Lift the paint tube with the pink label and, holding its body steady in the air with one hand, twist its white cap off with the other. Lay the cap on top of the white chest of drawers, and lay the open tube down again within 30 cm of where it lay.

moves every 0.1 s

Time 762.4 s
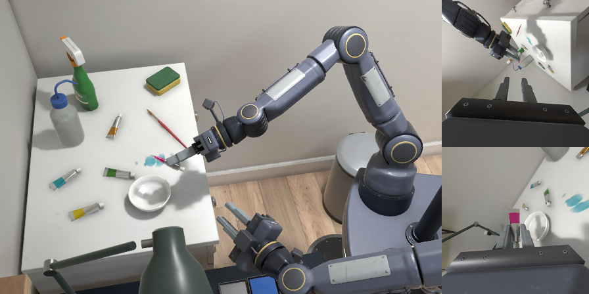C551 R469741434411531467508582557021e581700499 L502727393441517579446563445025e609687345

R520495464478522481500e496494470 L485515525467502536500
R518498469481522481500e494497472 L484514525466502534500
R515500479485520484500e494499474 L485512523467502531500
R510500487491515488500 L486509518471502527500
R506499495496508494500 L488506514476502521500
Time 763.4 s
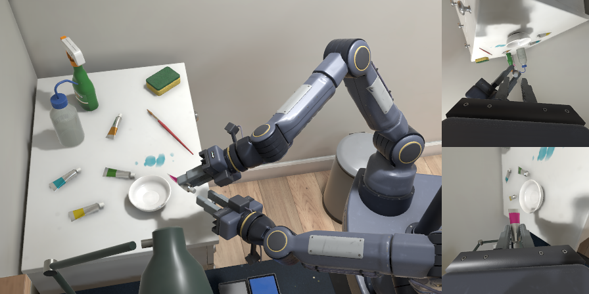C551 R478740420415551488548586519021e579698484 L491735407430525567429468437025e600689345

R501499500499500500500 L495501506
L489503512
L487505514
L489504513
L492502510
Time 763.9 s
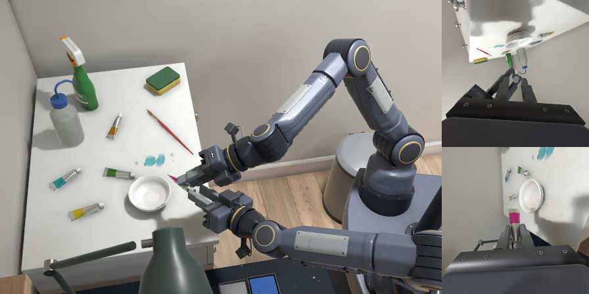C551 R478740419415551488548586518021e579698485 L486737412430525567429468437025e593690345

L494501508
L497500504
hold
hold
L501499500500500500482
hold
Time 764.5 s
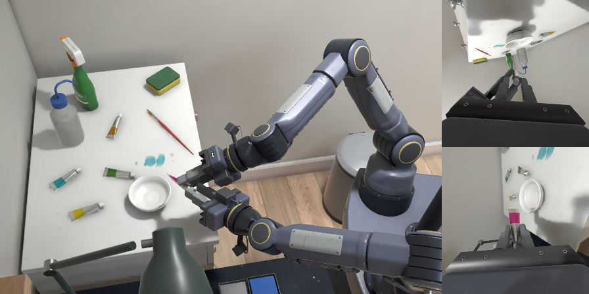C551 R478740419415551488548586518021e579698485 L484738414430524567429468437025e590691345

hold
hold
hold
hold
L501500501500500499495
L501500501505499495500
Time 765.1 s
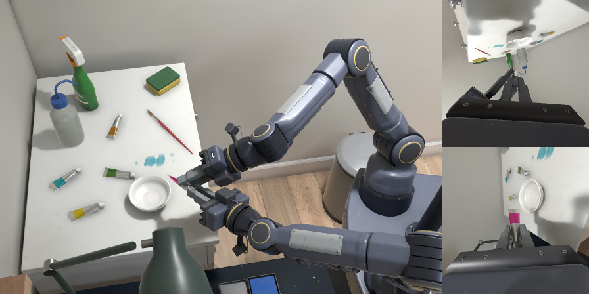C551 R478740419415551488548586518021e579698485 L484738414430525567429469437011e590691345

L501499501512496489500
L501499500524492477500
L502499501534488467500
L502499501539486462500
L502499501541486461500
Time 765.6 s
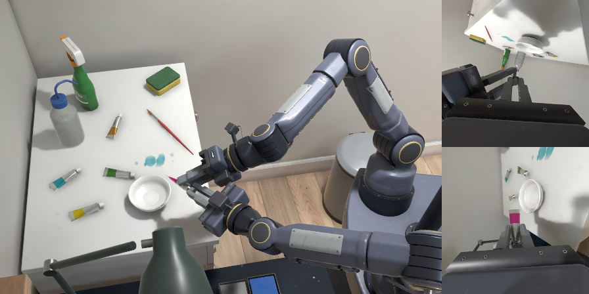C551 R478740419415551488548585518021e579698485 L484738414430525567437521425011e591691345

L502499501541486461500
L502500501542486460500
L502499501541487462500
L502499502542486461500
L502499502542486460500
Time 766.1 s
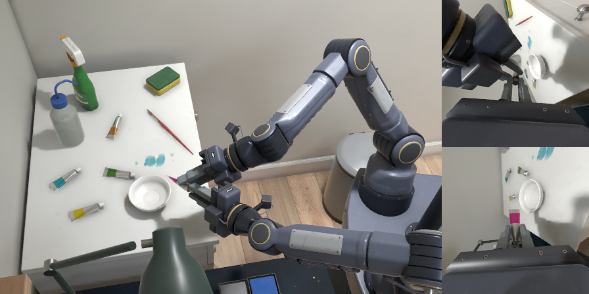C551 R478740419415551488548586518021e579698485 L484738414429524567503595469011e591691345

L502499501541486461500
L502499501540487462500
L502499501541486461500
L501499501542486460500
L501499501541486462500
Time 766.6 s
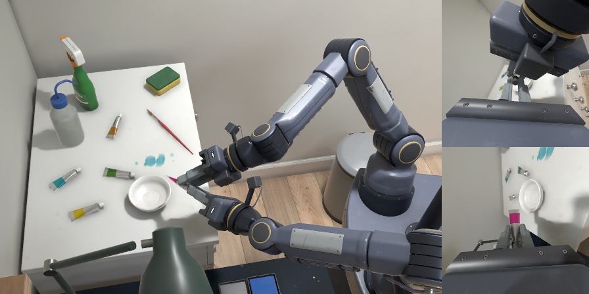C551 R478740420415551488548586518021e579698485 L484738414430525567563565543011e591691345

L501499501541486461500
L502499500540486461500
L502499500541486461500
L502499500542486461500
L502499500542486460500
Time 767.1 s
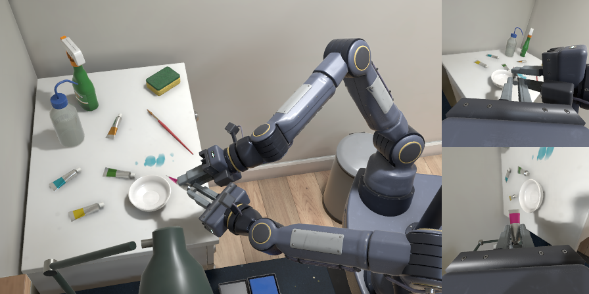C551 R478740419415551488548586518021e579698485 L484738413430524567560471574011e591691346

L502499501541486460500
L502499501540486461500
L502499501541486461500
L502499500542486461500
L502499500539487463500
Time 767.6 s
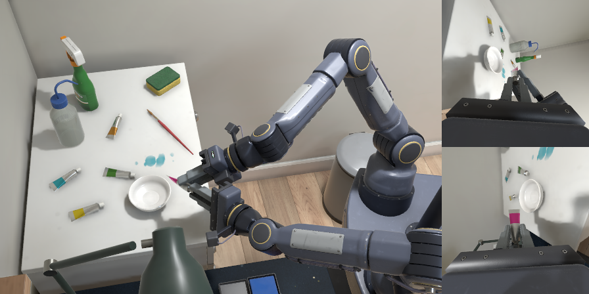C551 R478740419415551488548586518021e579698485 L484738413430525567504408539011e591691346

L502499500524492477500
L502499501509497491500
hold
L502499501500500500500
hold
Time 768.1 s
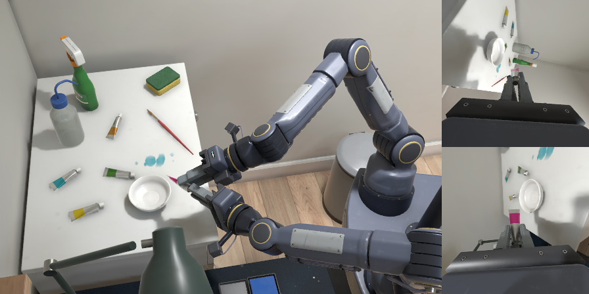C551 R478740419415551488548586518021e579698485 L484738413430525567475404510011e591690346

hold
L502499500500501500510
hold
hold
hold
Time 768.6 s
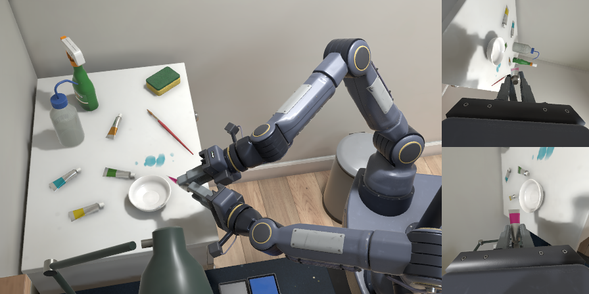C551 R478740419415551488548586518021e579698485 L485738413430525567475404509021e591690346

L501499500497501503500
L501499501483506516500
L501499501469511530500
L500499501461514538500
L500500500459514539500
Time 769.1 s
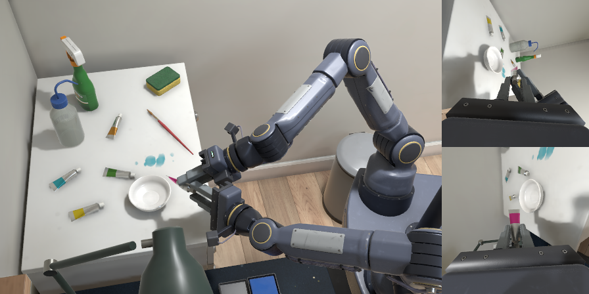C551 R478740419415551488548586518021e579698485 L484738413430525567512412545021e591690346

L501499501460514539500
L501499501459515540500
L501499501459514539500
L501500501459514539500
L501499501458515540500
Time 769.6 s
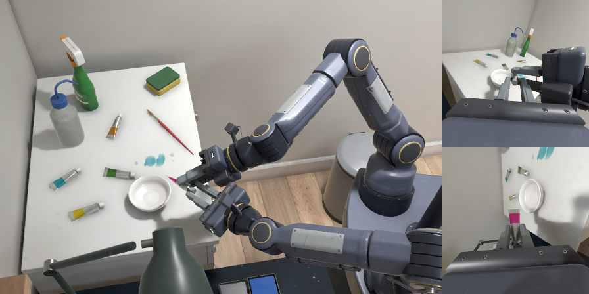C551 R478740419415551488548586518021e579698485 L484738414430525567566489574021e591691346

L500499500459515540500
L500499500459515540500
L501500501459515540500
L502499501459514539500
L502499501459514539500
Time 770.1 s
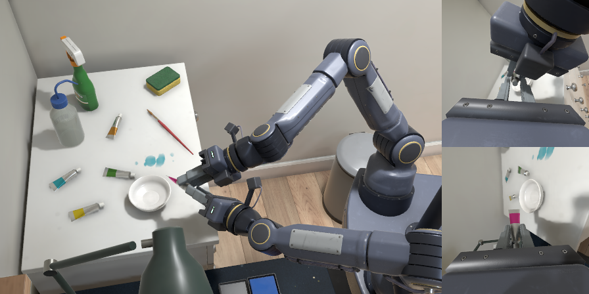C551 R478740419415551488548586518021e579698485 L484738414430525567556578530021e591691346

L501499501458515540500
L501500500459514539500
L501499500460514539500
L501499500459515540500e498502496
L501499500459515540500
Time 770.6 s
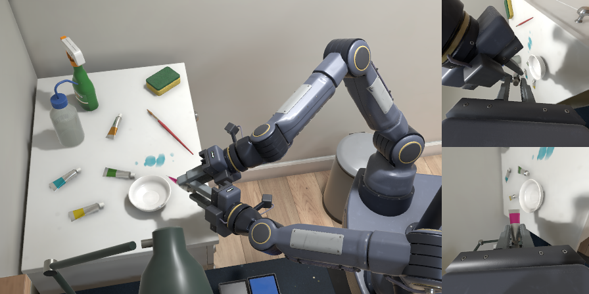C551 R478740419415551488548586518021e579698485 L484738414430524567489589456021e591691345

L501500500459514539500
L502499502459514539500
L501499501458514540500
L501499501459514539500
L501499500462513536500
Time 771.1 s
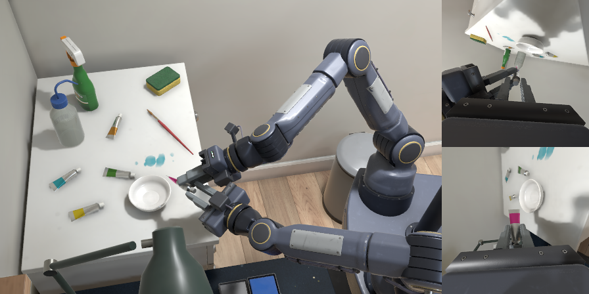C551 R478740419415551488548586518021e579698485 L484738414430525567434512426021e591691345

L501499501475509524500
L501499500490504510500
hold
hold
L501499501500500500486
hold
